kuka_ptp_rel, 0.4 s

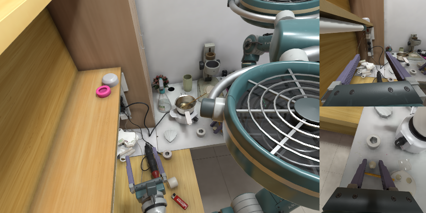R joints 60 49 -135 105 -26 -38 -70, 278 -175 20, 51 29 -81, 50 -86 0, 36. L joints 30 25 11 54 105 -78 90, 480 209 291, 57 -82 0, -82 -57 0, 80. Torso joints 619. Camera 250 494 852, 30 -64 -70, -94 -31 -12

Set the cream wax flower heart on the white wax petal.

R: PTP_REL {A1 -0.01, A2 -0.09, A3 -0.02, A4 -0.07, A5 -0.01, A6 -0.02, A7 0.08}
R: GRIP(32.0)
